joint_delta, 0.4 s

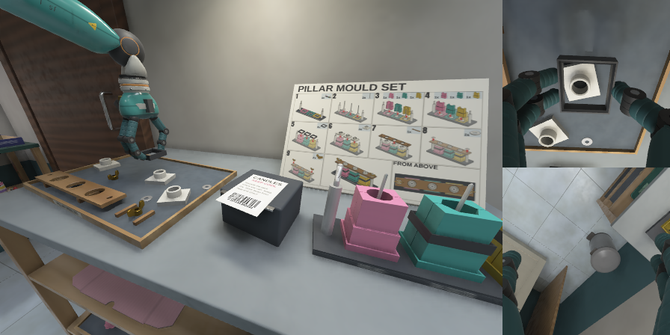R joints 98 99 -54 118 120 -107 -16, 331 -335 317, 0 0 -100, 42 91 0, 126, tips 0 -75 146, 12 74 147, -12 74 147. L joints 66 112 -76 101 -74 67 20, 341 562 91, 1 1 -100, 96 28 1, 48, tips 0 33 146, 12 -33 147, -12 -32 147. Torso joints 472. Base. Head 40 22. Camera 179 60 221, 71 60 -37, 64 -76 0

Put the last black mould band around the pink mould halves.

L546436584632450583740485t500490498i500508499m500509499 B500500500
